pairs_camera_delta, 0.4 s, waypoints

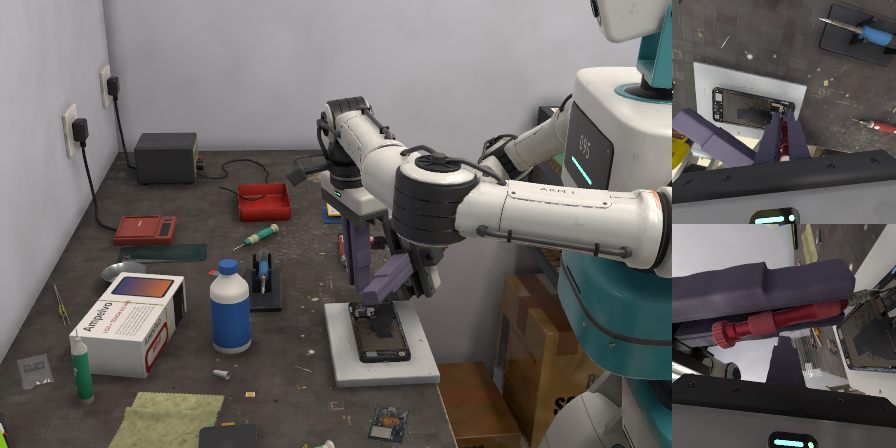R 52 98 1089, -46 36 -81, 30 92 25, 0. L 36 85 1214, 8 89 44, -44 -37 82, 11. Base. Camera 646, 1 -91 -41

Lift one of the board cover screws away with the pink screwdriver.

R: position x=+0 y=+0 z=+0 | L: position x=-1 y=+0 z=+2 grip=-11 | base forward=+0 left=+0 turn_left=+0.0
